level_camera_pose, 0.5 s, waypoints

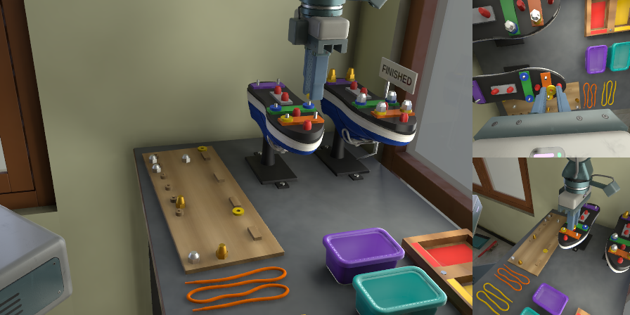R 133 240 743, 1 100 0, 23 0 -97, 19. Base. Camera 1229, 1 44 90, 100 -3 0
R533560436501600500523500403019 B500500500

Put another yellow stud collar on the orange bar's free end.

R536561440501600500526500403000
